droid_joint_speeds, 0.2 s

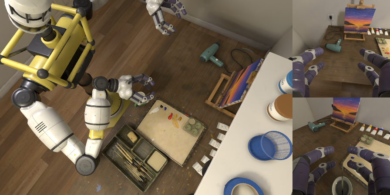R joints 64 27 -69 137 25 -93 155, 639 -2 981, 76 35 -55, 42 -91 0, 43, tips 29 -37 228, 29 32 226, -29 34 226, -29 -34 226. L joints 68 80 -44 137 -113 74 -41, 658 460 1124, 78 -11 -61, -14 -99 0, 130, tips 29 78 235, 29 -78 235, -29 -78 235, -29 77 234. Torso joints 565. Camera 891 -404 2075, -22 29 -93, 93 36 -11

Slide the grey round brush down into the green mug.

[0.04, -0.02, 0.06, 0.02, 0.07, -0.06, -0.01, 0.60, 0.000, -0.016, 0.012, 0.000, 0.042, 0.022, 0.000, 0.037, 0.020, 0.000, -0.037, 0.019, 0.00, 0.00, 0.00, 0.00, 0.00, 0.00, 0.00, 0.36, 0.000, 0.000, 0.000, 0.000, 0.000, 0.000, 0.000, 0.000, 0.000, 0.000, 0.000, 0.000, 0.000]
